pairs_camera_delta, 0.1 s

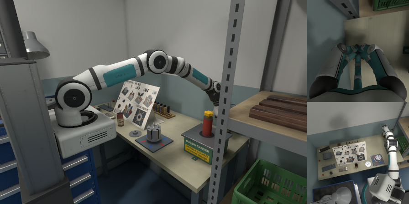R 443 145 974, 42 89 17, -85 32 42, 14, tips 0 -15 146, 14 -5 147, 9 12 147, -9 12 147, -14 -4 146. Base. Camera 526, -2 -94 -33

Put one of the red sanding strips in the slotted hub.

position x=+0 y=+2 z=+1 grip=+1 thumb thumb_x=+0 thumb_y=+0 thumb_z=+0 index index_x=+0 index_y=+0 index_z=+0 middle middle_x=+0 middle_y=+0 middle_z=+0 ring ring_x=+0 ring_y=+0 ring_z=+0 little little_x=+0 little_y=+0 little_z=+0 | base forward=+0 left=+0 turn_left=+0.0
